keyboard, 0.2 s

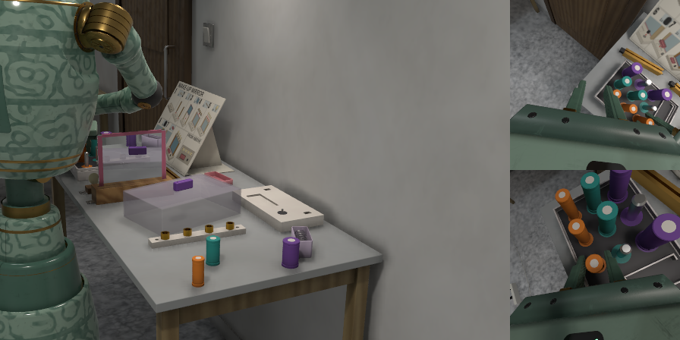R -576 552 2053, -12 80 59, 98 -1 21, 34. L -714 431 2194, 35 78 52, 84 -1 -54, 34. Base. Camera 634, 1 28 96, 100 -3 0

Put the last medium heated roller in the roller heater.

R> r2 z8
